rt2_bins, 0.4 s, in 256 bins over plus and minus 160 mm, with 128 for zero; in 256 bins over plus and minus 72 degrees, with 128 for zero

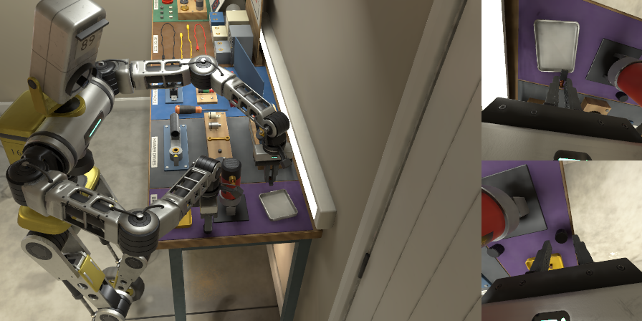R 426 -25 48, 0 0 -100, 31 -95 0, 41. L 582 153 89, 1 -1 -100, -94 -33 0, 11. Base. Camera 646 -914 1144, -11 72 -68, 98 19 4

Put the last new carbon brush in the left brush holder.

0 128 128 128 128 128 128 160 87 130 187 126 127 127 255 128 128 128
